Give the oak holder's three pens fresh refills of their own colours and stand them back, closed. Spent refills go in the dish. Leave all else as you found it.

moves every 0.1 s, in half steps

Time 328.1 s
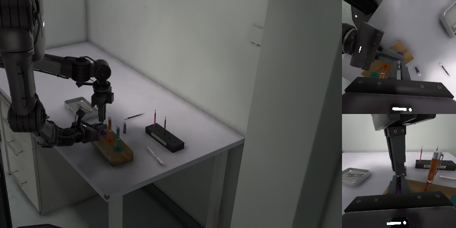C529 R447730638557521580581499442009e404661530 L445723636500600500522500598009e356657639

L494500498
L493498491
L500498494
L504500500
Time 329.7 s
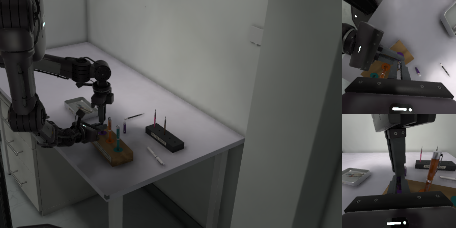C529 R447730638557520580581499442009e404661531 L445723636500600500526500597009e356657639

L497500497500594500500
L497500497500612500500
L497500497500612500500
L497500497498610499500
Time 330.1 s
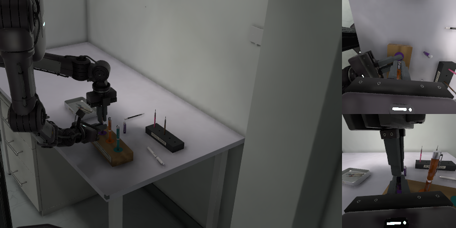C529 R447730638557521580581499442009e404661530 L445724636500600501589499545009e355657640

L497500497498610499500
L497500497500612500500
L497500497500612500500
L496500499499612502500
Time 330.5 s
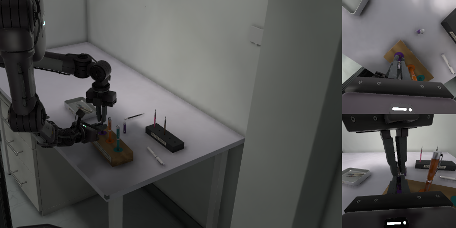C529 R447730638557521580581499442009e404661530 L445724636501600500593499463009e355657640

L497500497499610502500
L497500497500610500500
L496500499500612500500
L496500499500612500500
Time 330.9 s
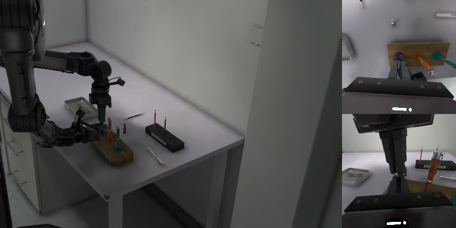C529 R447730638557521580582500442009e404661530 L445724636501600500534500406009e358658640

L496500499502612501500e531506509
L499500497502612501500
L498500499501612503500
L498500499502610501500e521502506
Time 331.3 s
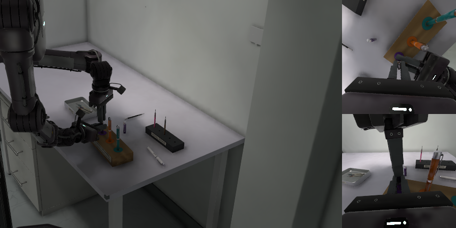C529 R447730638557521580581500442009e404661530 L445724636500600500451500413009e364659643

L498500499500610500500e510502508
L498500499500612500500e504500501
L498500499502612501500e504500501
L498500499502612501500e502500501
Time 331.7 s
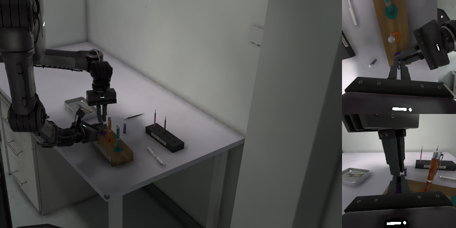C529 R447730638557521580581500442009e404661530 L445724636500600500402500479009e365659643

L498500499502612501500e502500501
L499500497502610501500e503502503
L499500497500612500500e501502503
L499500497500612500500e501500503
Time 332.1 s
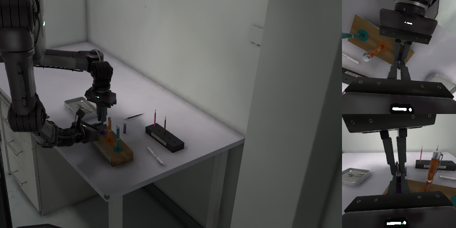C529 R447730638557521580581500442009e404661530 L445724636500600500419500559009e366659643

L499500497500612500500e500500504
L499500497500612500500e500502504
L499500497500612500500e499502502
L499500497500612500500e499502502
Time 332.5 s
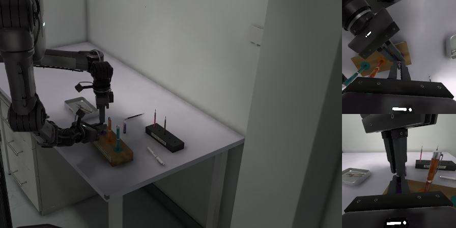C529 R447730638557521580581500442009e404661531 L445724636500600500491500600009e366659643

L499500497500612500500e500500504
L499500497500612500500e505502508
L499500497500604500500e511502511
L499496497500566500500
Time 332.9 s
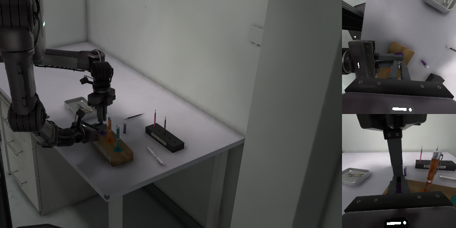C529 R447730638557521580581500442009e404661530 L445724636500600500564500577009e367659644

L499492497
L497492497
Le495502485
L497496497498500499500
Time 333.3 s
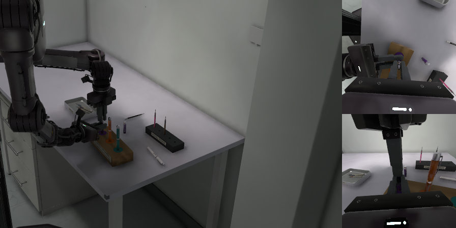C529 R447730638557520580581499442009e404661530 L445723636500600500567500574009e367660643

hold
hold
L499498497
L500500496500500500510
L500500496500500500507
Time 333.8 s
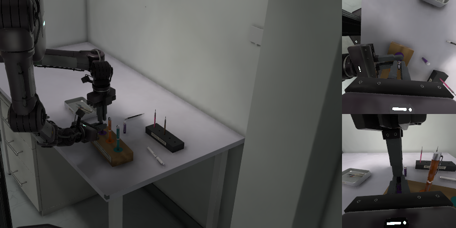C529 R447730638557520580581499442009e404661530 L445723636500600500567500574009e367660644

hold
L499498497
hold
L499498497500498500500
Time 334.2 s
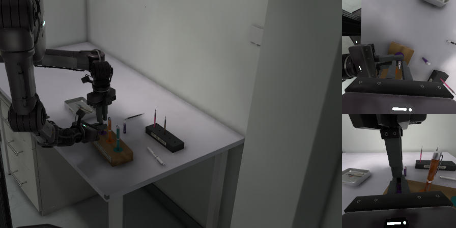C529 R447730638557521580581500442009e404661530 L445723635500600500567500574016e367660644

L499498497500490500500
L498498499500450500500
L498500499500406500500
L498500499500386500500
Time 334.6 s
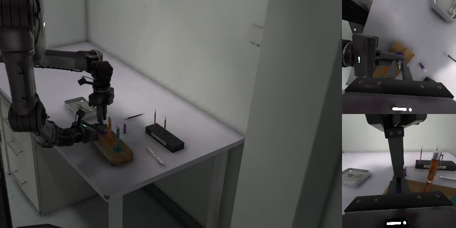C529 R447730638557521580581500442009e404661530 L445723635500600500536500593016e364659641

L498498499501382498500
L498498499501382498500
L498498499500382500500
L498498499500382500500
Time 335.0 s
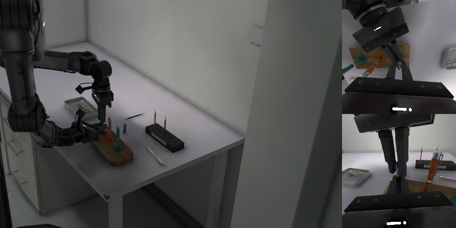C529 R447730638557521580581500442009e404661530 L445723636500600499449501586016e359658639

L499498497500384500500
L499498497500384500500
L498500499502382501500
L498500499502382501500
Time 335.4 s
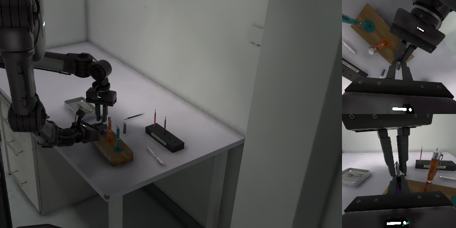C529 R447730638557521580581500442009e404661530 L445723635500600500401500514016e356657639

L500498500501384498500
L501498498501384498500
L499498497500382500500
L498500499500382500500
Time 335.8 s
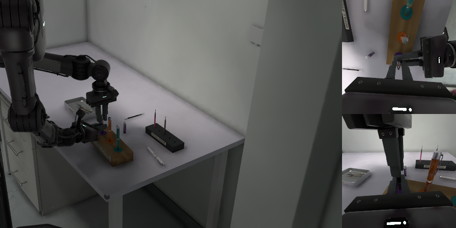C529 R447730638557521580581500442009e404661530 L445723636500600500427500431016e355657639

L498500499500382500500
L498498499500382500500
L499498497500384500500
L499498497500384500500e526508495
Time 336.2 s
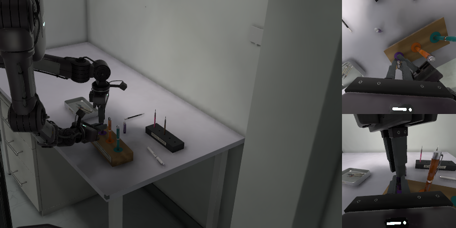C529 R447730638557521580581500442009e404661530 L445723636501600500508500400016e356657639

L498498499500382500500
L498500499500382500500
L498500499500382500500
L498498499500382500500
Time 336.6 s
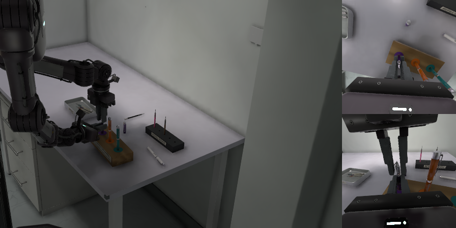C529 R447730638557521580581500442009e404661530 L445723636501600500583499445016e362659636

L498498499500384500500e524506494
L501500498499384502500e511502500
L498500499499390502484e503500503
L497498501500432500500
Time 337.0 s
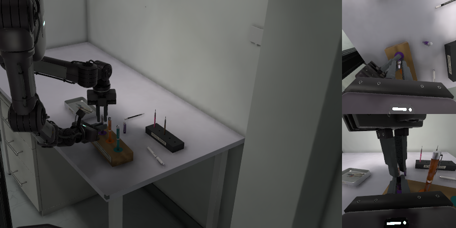C529 R447730638557521580581500442009e404661531 L445723636500600500596500527016e365659635

L498498499501476498500
hold
L499500497500508500500
L499500497500550500500
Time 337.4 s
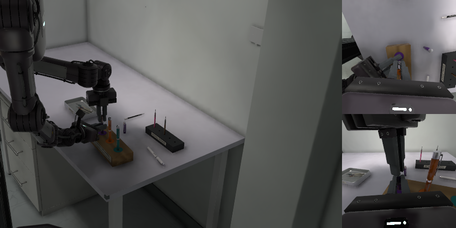C529 R447730638557521580581499442009e404661531 L445723636500600500593500536009e365659634

L498500499500596500500
L496500499500616500500
L498500499500618500500
L498500499500618500500
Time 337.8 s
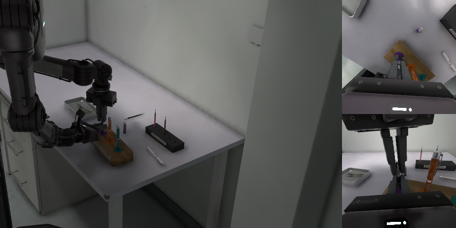C529 R447730638557521580581499442009e404661530 L445723636500600500591500458009e360658637

L498500499500618500500
L498500499500616500500
L499500497501616498500
L499500497501618498500
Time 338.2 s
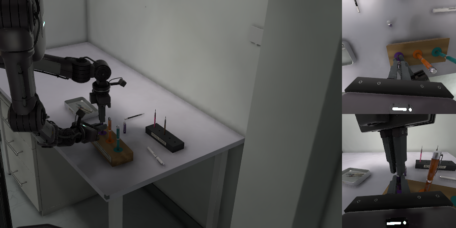C529 R447730638557521580581499442009e404661530 L445723636500600500524500403009e356657638

L497500497502618501500
L498500499502618501500
L498500499500618500500
L499500497500616500500
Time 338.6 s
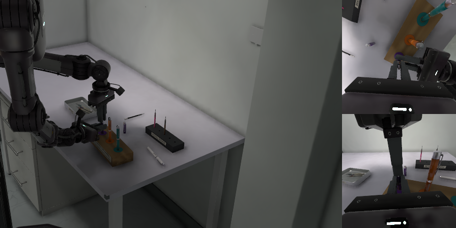C529 R447730638557521580581500442009e404661531 L445723636500600500439500421009e355657639

L499500497500616500500
L499500497500618500500
L499500497500618500500
L499500497500618500500
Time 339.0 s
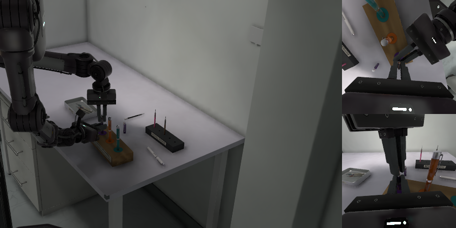C529 R447730638557521580581500442009e404661530 L445723636500600500400500498009e357657639

L497500497500618500500
L497500497500618500500
L499500497500618500500
L499500497500616500500
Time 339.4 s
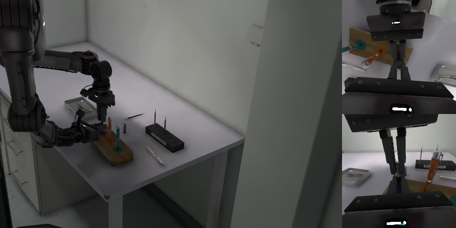C529 R447730638557521580581500442009e404661530 L445723636500600500436500577009e361658641

L499500497500618500500e522506508
L497500497500618500500
L497500497500618500500e512502507
L498500499500618500500e507500505
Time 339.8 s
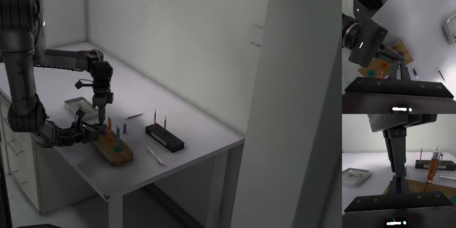C529 R447730638557521580581500442009e404661530 L445723636500600500521500598009e365659643

L496500499500608500500e509502504
L498500499500568500500
L499500497
hold
